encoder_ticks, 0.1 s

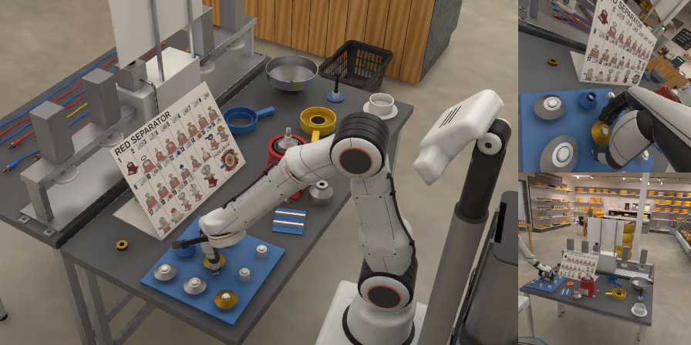R joints -5 9 133 -75 43 104, 528 -70 797, 0 -1 -100, 54 -84 1, 53, tips 21 29 176, 34 102 178, 9 105 178, -14 58 85, -30 57 76. Torso joints 424. Base. Camera -19 950 2086, 29 -71 -65, -93 -38 0
1990,2156,3559,1192,2539,3233,53,21,29,176,34,102,178,9,105,178,-14,58,85,-30,57,76,424,0,0,2048

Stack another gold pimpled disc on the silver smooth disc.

1996,2123,3554,1228,2556,3171,39,22,35,175,33,100,177,9,102,177,-14,59,82,-30,58,75,424,0,0,2048
